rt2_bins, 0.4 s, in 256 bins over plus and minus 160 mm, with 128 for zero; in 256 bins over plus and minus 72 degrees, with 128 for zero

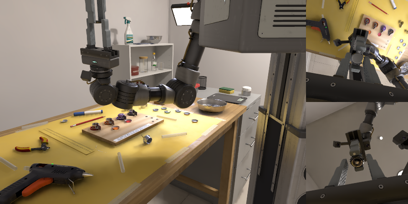R 441 -86 398, -2 14 99, -87 48 -9, 43. L 441 -83 410, 2 -14 -99, -50 -86 10, 29. Base. Camera 291 580 357, -1 -96 -28, -100 1 0

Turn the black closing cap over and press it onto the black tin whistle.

0 128 128 128 128 128 128 193 128 128 128 128 128 128 196 128 128 128
